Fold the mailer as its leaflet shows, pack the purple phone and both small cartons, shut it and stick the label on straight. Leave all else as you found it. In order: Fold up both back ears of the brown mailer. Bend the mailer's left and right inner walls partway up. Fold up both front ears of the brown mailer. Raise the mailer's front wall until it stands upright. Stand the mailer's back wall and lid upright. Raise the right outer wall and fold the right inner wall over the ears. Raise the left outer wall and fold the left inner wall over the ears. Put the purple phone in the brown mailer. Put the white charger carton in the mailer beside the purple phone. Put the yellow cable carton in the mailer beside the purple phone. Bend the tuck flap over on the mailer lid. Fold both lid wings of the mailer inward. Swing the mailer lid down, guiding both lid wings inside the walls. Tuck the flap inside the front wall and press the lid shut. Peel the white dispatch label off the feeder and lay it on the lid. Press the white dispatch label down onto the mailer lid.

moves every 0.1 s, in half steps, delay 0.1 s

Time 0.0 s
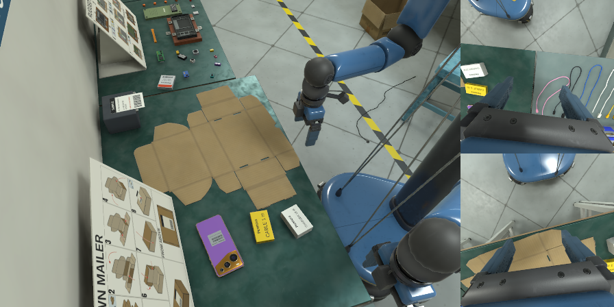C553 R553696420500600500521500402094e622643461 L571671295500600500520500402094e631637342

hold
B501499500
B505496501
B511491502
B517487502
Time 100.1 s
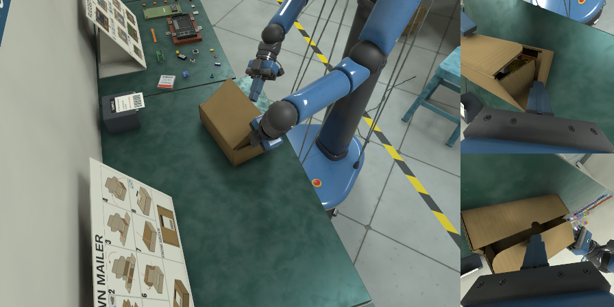C553 R513691450472552420579466450000e566643565 L515699411478590537546543423000e589641439

R494518496531500447500
R497524499522500461500
R501528502513500476500
R503518501508500488500
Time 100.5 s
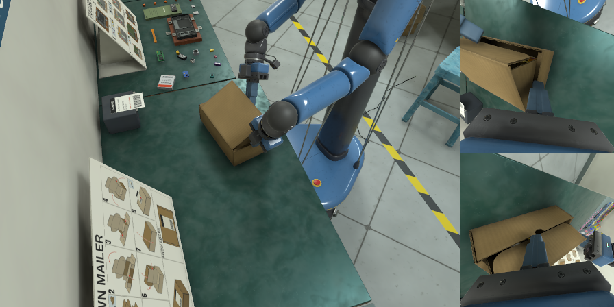C553 R512696449494573432565452442000e561644554 L515699411478590537546543423000e589641439

R500508500
hold
hold
L497492493
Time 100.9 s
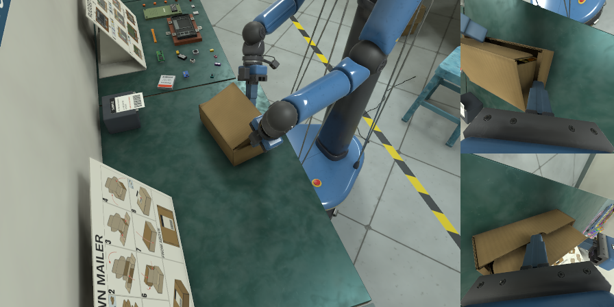C553 R512697450497575434563450440000e560644553 L515699411478590537546543423000e589641439

L493462485500500504500
L490428483503494531500
R500506500 L493414490506490557500
L491430513505492544500
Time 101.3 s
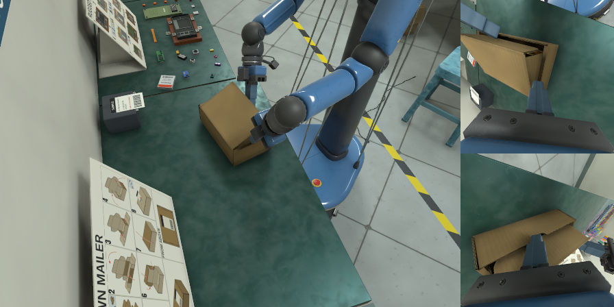C553 R512697449497575434563450440000e560645553 L513691409469587538543548424000e592642440

L481458535
L472494546
L472522544
L482542528
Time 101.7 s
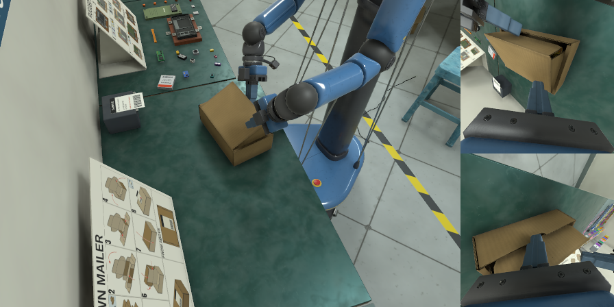C553 R512697450497575434563450440000e560645553 L509682416452579537536557426000e598643445

R500504500 L497552512
R509494505 L504546505
R517484508 L505538502
R520478511 L505536502
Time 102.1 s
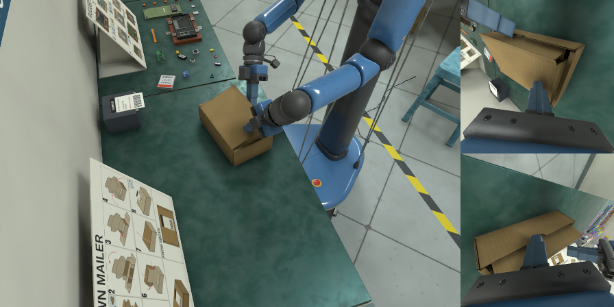C553 R514697450497576435563450440000e560644553 L508691419451579538535557426000e599644447

R524480515 L504532500
R524484513 L503526501
R521488512 L503520501
R512492508 L503512501
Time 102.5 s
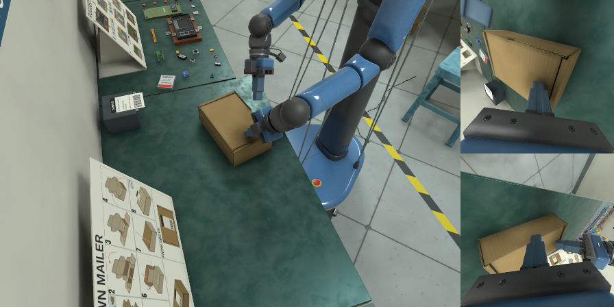C553 R518692453497576435563450440000e563644558 L509697419451579538535557426000e599644447

hold
hold
hold
hold
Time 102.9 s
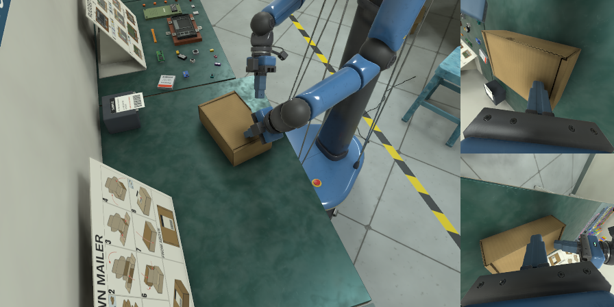C553 R519692454497576435563450440000e564644560 L509697419451579538535557426000e599644447

hold
R502500499
hold
R502500499
hold
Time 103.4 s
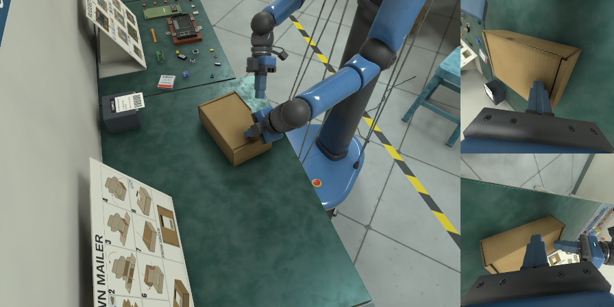C553 R520692454497576435563450440000e564644560 L509697419451579538535557426000e599644447

hold
R480490529496512495534 L502496499
R457478559489526490500 L500482500
R439472578483536486500 L496468500
R428470583480542485500 L491460500
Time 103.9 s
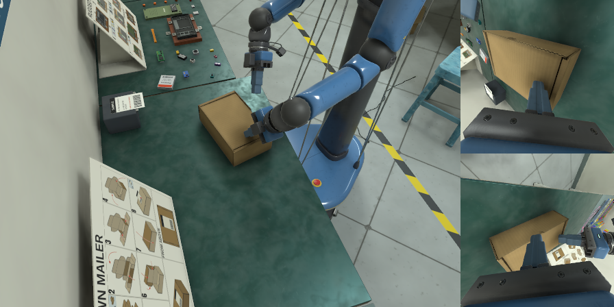C553 R515689460494573432555446436003e568643563 L509696419451579538536557426000e600644447

R412474573476552480500 L489462500
R399482557474560477500 L487472501
R388488540474562477500 L491486500
R382490525473560479500
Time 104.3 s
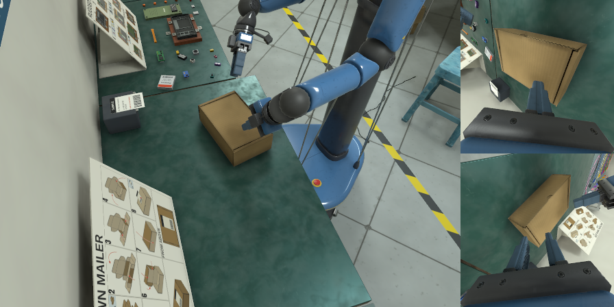C553 R496684476477563426520428433034e577642562 L507688419451579537536557426000e598644446

R377496505475558478500
R375498486475556478500 L500498500
R378500472477550482500
R380504462479546483500
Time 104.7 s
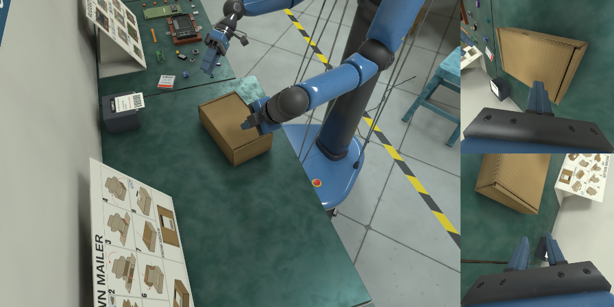C553 R470683477455555429480417449034e567644554 L506688419452579537536557426000e598644446

R380506458481546482500
R382508459482544484500
R388522461483538488500
R396538464487528491500 L500500500
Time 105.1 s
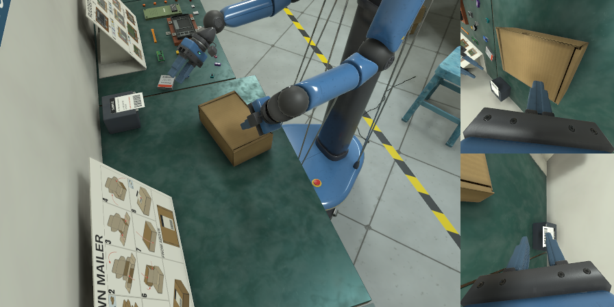C553 R444684469440552439455415473034e548644544 L506688419451579537536557426000e598644446

R419546471493516494500
R445544481
R474528490
hold
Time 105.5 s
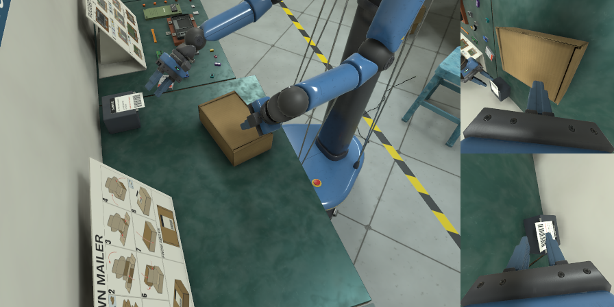C553 R426693462434551445448416485034e530639534 L506688419452579537536557426000e598644446

R502500499
hold
hold
hold
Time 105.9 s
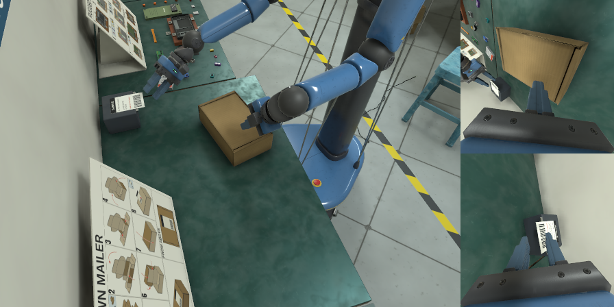C553 R425695462434551445448416484034e529638533 L506688419451579537536557426000e598644446

R481508493
R465514490
R460510490
R465506492
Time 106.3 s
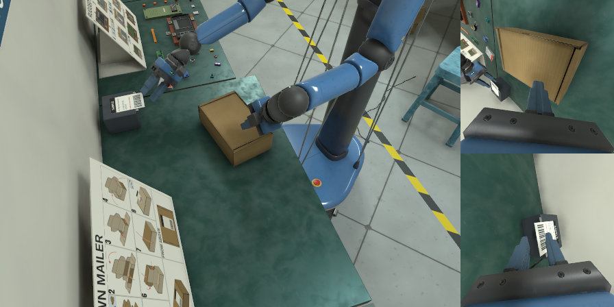C553 R421696461434551445448416484034e524636530 L506688419451579537536557426000e598644446

R480500496
R494498501
R501500502
hold
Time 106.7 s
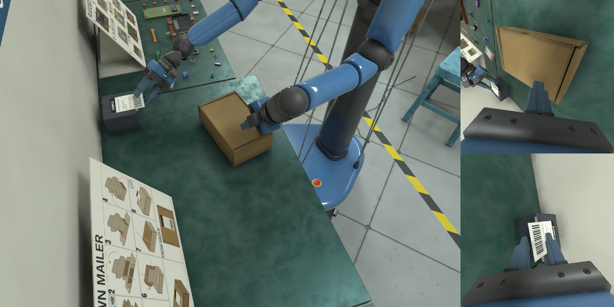C553 R416697459434551445448416484034e518633527 L506688419452579537536557426000e598644446

R502500499500500500466
R500500500
hold
hold
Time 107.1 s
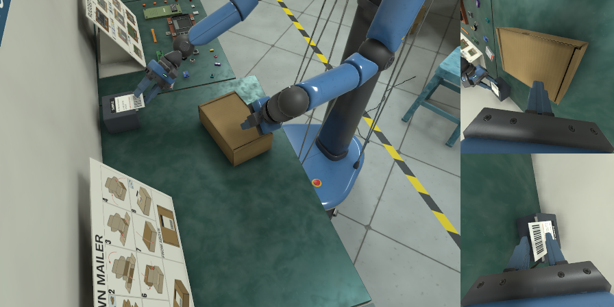C553 R416697459434551445448416484032e518633527 L506688419451579537536557426000e598644446

hold
hold
R507514501
R512494503
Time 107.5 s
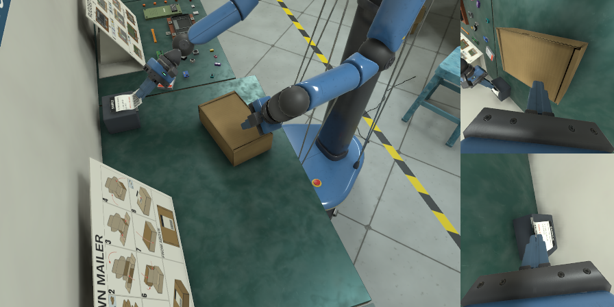C553 R416695459433549444450415485000e518633527 L507687419451579537536557426000e598643446

R521468503 L498500501500498500500
R533438505499498498500
R547424503 L503498503
R567426498500498500500
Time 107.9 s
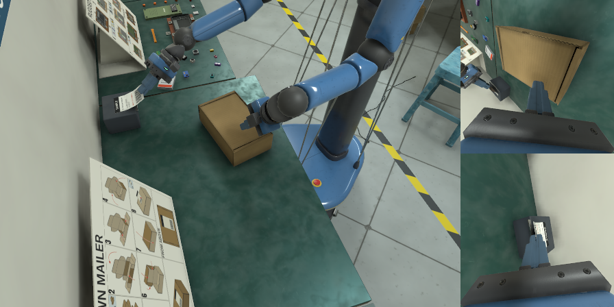C553 R420688460435551444448416484000e525637531 L506688419451579537536557426000e598644446

R579436490500496500500
R590460481500492500500
R599482471500488500500
R604496468500488500500
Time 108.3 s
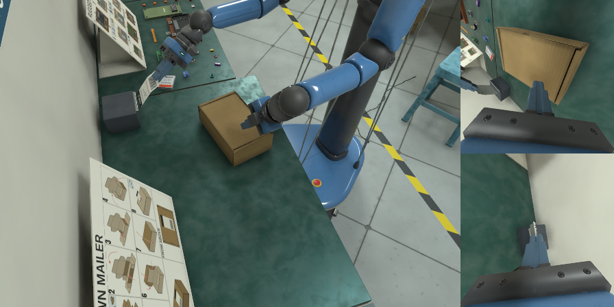C553 R434675459436551443449416483000e540642538 L506688419451579537536557426000e598644447

R606500467500488500500
R606502467500488500500
R604502468498488501500
R604502468497488499500
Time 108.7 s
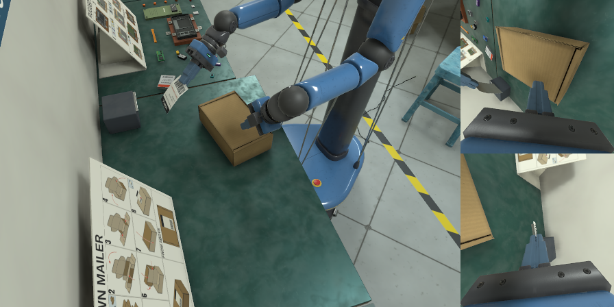C553 R457674453441551438450416478000e552644544 L506688419451579537536557426000e598644447

R604502468499490498500
R601502467500490500500
R600502468500488500500
R585500475500490500500
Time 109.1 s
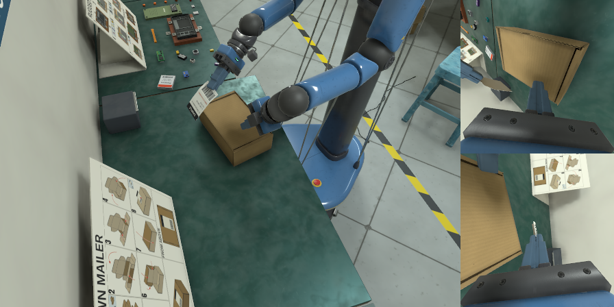C553 R480675447446551433452416475000e559645552 L506688419451579537536557426000e598644447

R566500481500492500500
R536502488
hold
hold
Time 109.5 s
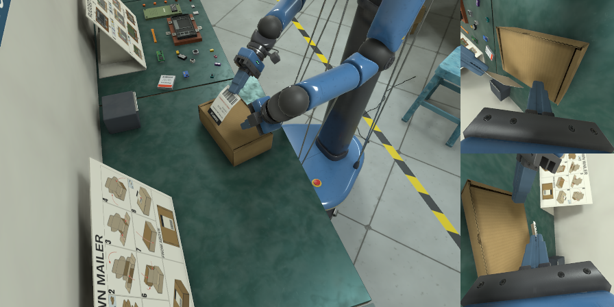C553 R497675442450551430454416472000e560644555 L506688419451579537536557426000e598644447

hold
R500498500
hold
hold
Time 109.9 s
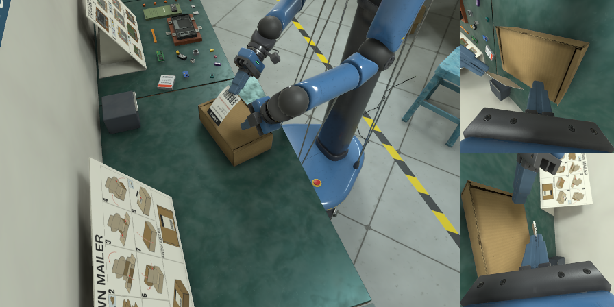C553 R497675442450551430454416472000e560644555 L506688419451579537536557426000e598644447

L501498502
hold
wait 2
R510518507
R517536512 L498500501
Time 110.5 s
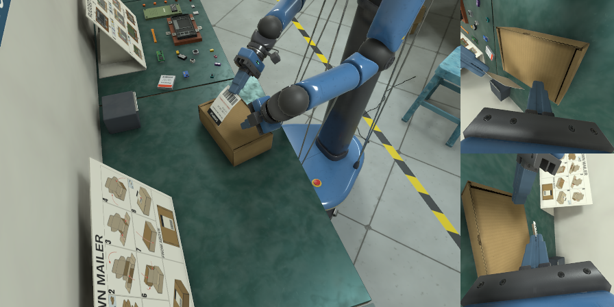C553 R497675442450551430454416472000e560644555 L506687420451579537536557426000e598644447

R522544514 L485502505
R522544514 L468506512
R518542511 L450510525
R516540510 L439512541
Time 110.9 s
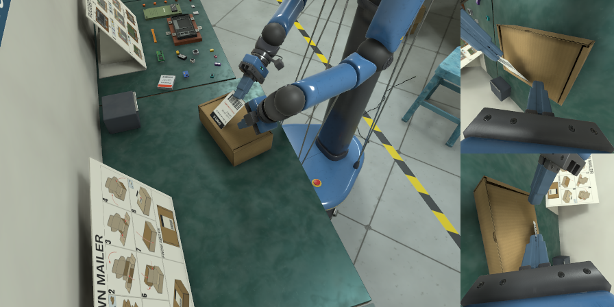C553 R501684444450551430454416472000e561644559 L503688421451579537536557426000e596643446

R514538507 L439514554
R511532506 L448516563
R506522504 L461518559
R503516503 L475520547
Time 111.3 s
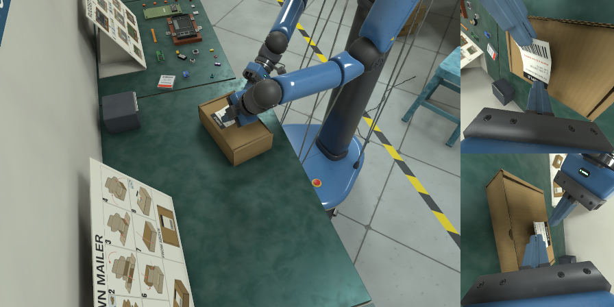C553 R504692446450551430454416472000e561644560 L490692432451579537536557426000e590642445

L487512525
hold
hold
hold
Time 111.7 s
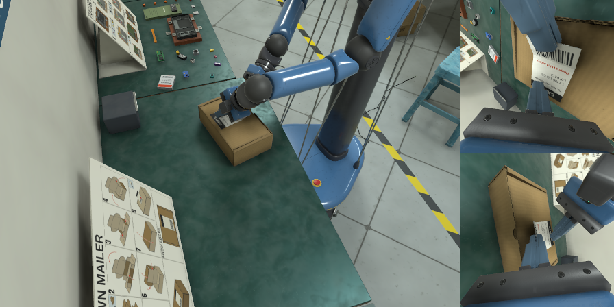C553 R504694446450551430454416472000e561644560 L486694438451579537536557426000e589642446

R501500502500500500511 L500518500
L500536500
R503500503 L502528499
R506500504 L503524501
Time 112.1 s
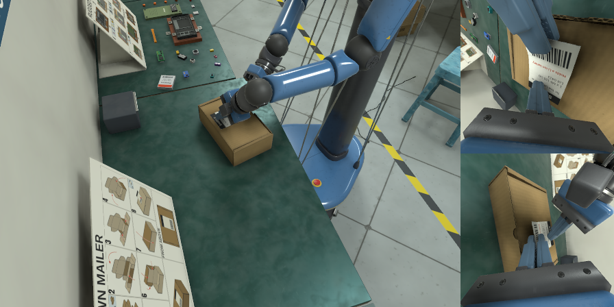C553 R505694446450551430454416472011e561644560 L486697438450578537536558426000e588642446

R511500506
R518498510 L503520501
R524492513 L503504501
R523488518 L508488503
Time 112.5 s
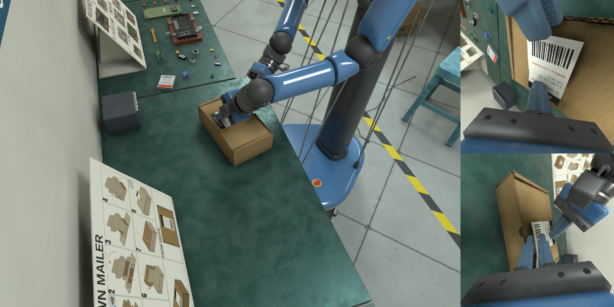C553 R508693449450551430454416472011e562643563 L486697438450578537536558427000e588642446

R504476533502500495500 L532484518
R481466550506502489500 L553492531
R466464560511502482500 L542516525
R455466560513500476500 L516536510
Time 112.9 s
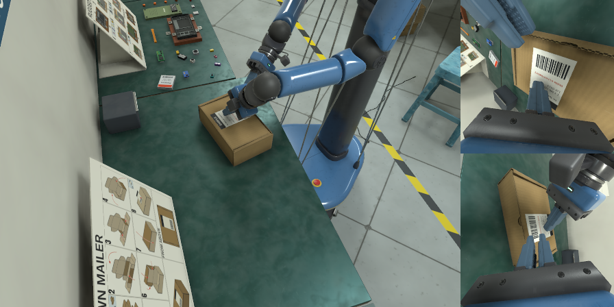C553 R507688457453556432448420469011e565642569 L493696442451579537536557426000e595643449

R445472562514500478500 L501518502
R432482564515502484500 L503492501
R427486566515506489500 L524484513
R428486570514508492500 L551486530
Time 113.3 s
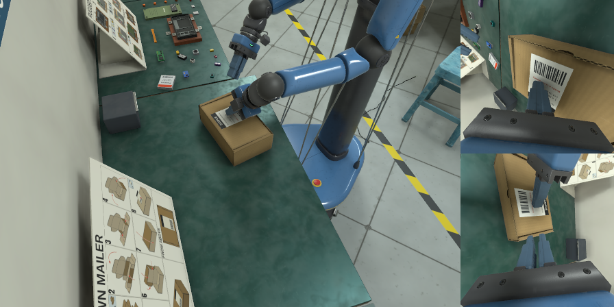C553 R494682471461569439437432462011e572642566 L494696443451579537536557426000e597644450

R442488561512506492500 L551510530
R456490548509504496500 L524536515
R471496528505504498500 L505510502
L503466497
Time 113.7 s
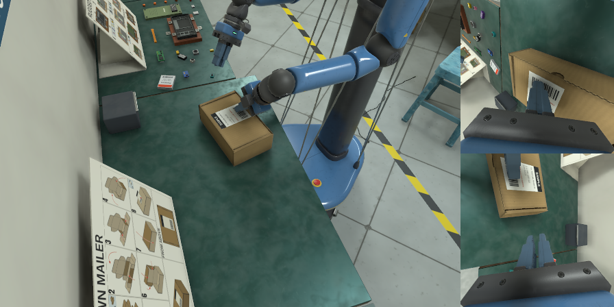C553 R483680482463575445433437459011e571643559 L502697447450579537536557426000e605644453

R494504501 L500456496
L498476496
L502494499
hold
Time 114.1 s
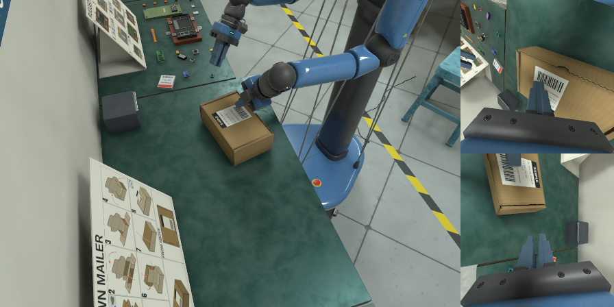C553 R481680484463576447432439460011e571643558 L502692447451579537536557426000e606645454

hold
hold
hold
L496502500
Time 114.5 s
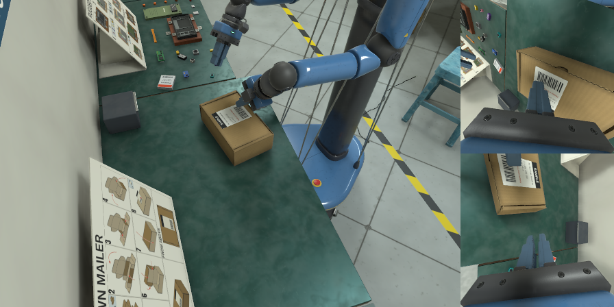C553 R482680484462576447432438460011e571643558 L502691447451579537536557426000e606645454

hold
hold
hold
R495496513500500500540 L516480477500500500540
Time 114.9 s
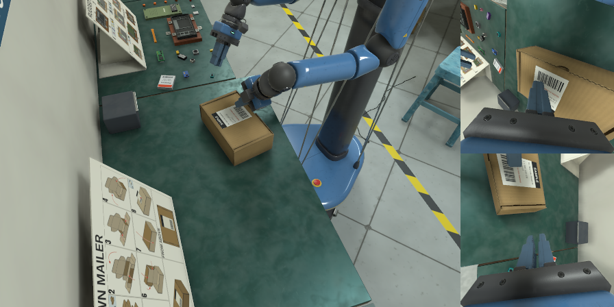C553 R482680484463576447432438460011e571643558 L502692447451579537536557426000e605645453

R489492529500500500540 L535464451497502499540
R488490536500500500540 L550460427493502499540
R491492533500500500540 L557464408486498498540
R496494520500500500540 L564480394472494497540
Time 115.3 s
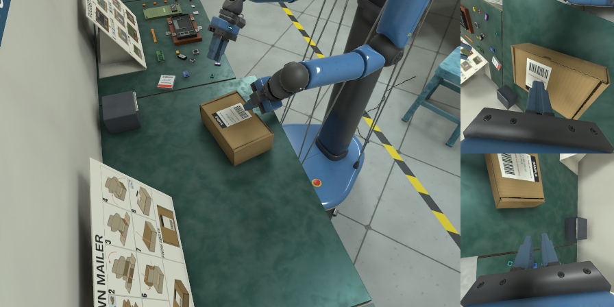C553 R479678490463576447432438460027e572643557 L510684435452581534536554424006e607645454

R498498505500500500540 L568496388462492493540
R498500501501500502540 L566504384457490493540
R500500500500500500536 L565504387457490493540
L557502404462492493537
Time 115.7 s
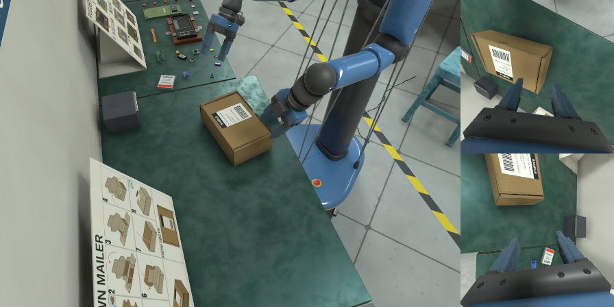C553 R479678491462576447433438460073e573643557 L523683414453588512542534416056e611645457

L543502426472494495500
L525502458483496497500
L509500485
hold
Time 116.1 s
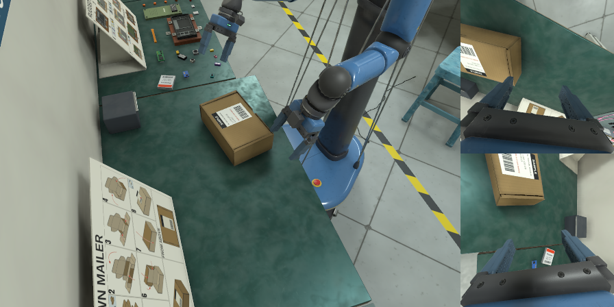C553 R479678491463576447432438460094e573643557 L533684398457590492547515413093e613644459

hold
hold
hold
hold
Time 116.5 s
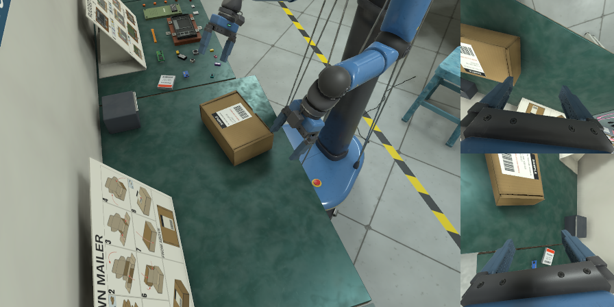C553 R479678491463576447432438460094e573643557 L533684398457590491547514413093e613644459

hold
hold
hold
hold
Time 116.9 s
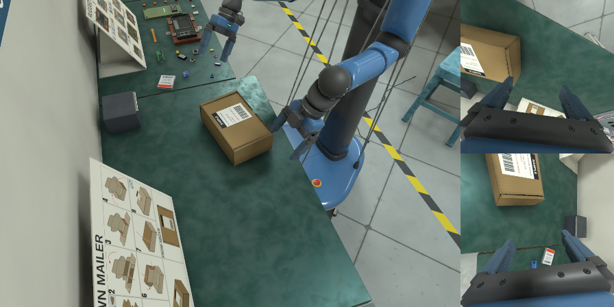C553 R479678491463576447432438460094e573643557 L533684398457590491547514413093e613644459

R501498502
hold
R500500500
done
